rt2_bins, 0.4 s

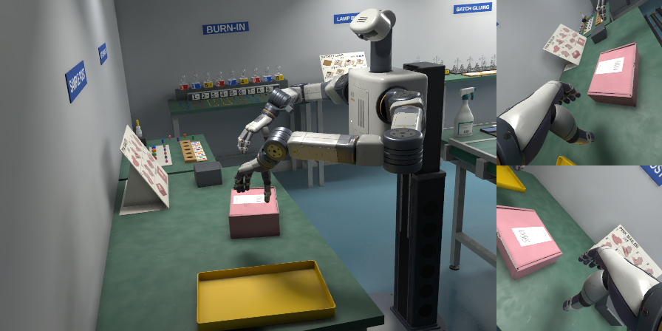R 463 -219 1001, 13 4 -99, 94 32 14, 90, tips 15 -5 124, 21 99 125, 4 100 125, -13 99 121, -27 98 106. L 557 220 998, 7 -11 -99, -49 86 -13, 80, tips 15 1 124, 21 -94 125, 4 -95 125, -13 -94 122, -27 -94 107. Base. Camera 815 1592 1544, -16 -94 -31, -98 19 -7

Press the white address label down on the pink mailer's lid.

0 128 128 128 128 127 129 16 128 128 128 128 128 128 128 128 128 128 128 128 128 128 128 127 132 130 126 128 134 42 128 128 128 128 128 128 128 128 128 128 128 128 128 128 128 128 128 128
